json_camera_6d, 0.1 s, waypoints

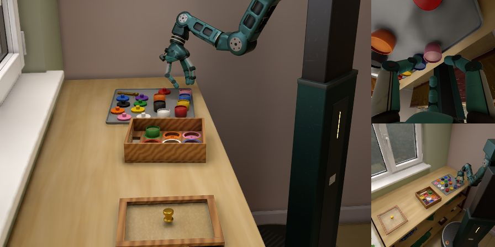R -2 -164 2110, 27 96 11, 94 -29 21, 55, tips 0 -36 152, 31 18 152, -31 18 153. Base. Camera 710, 0 -93 -37
{"arm": {"position": [-0.002, -0.164, 2.110], "rotation": [-0.230, -0.042, 0.972, 0.935, -0.286, 0.209], "gripper": 0.055, "thumb": [0.000, -0.036, 0.152], "index": [0.031, 0.018, 0.152], "middle": [-0.031, 0.018, 0.153]}, "base": [0.000, 0.000, 0.000]}

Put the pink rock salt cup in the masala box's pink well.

{"arm": {"position": [-0.002, -0.162, 2.111], "rotation": [-0.241, -0.037, 0.970, 0.933, -0.283, 0.221], "gripper": 0.055, "thumb": [0.000, -0.036, 0.152], "index": [0.031, 0.018, 0.152], "middle": [-0.031, 0.018, 0.153]}, "base": [-0.002, 0.000, 0.000]}
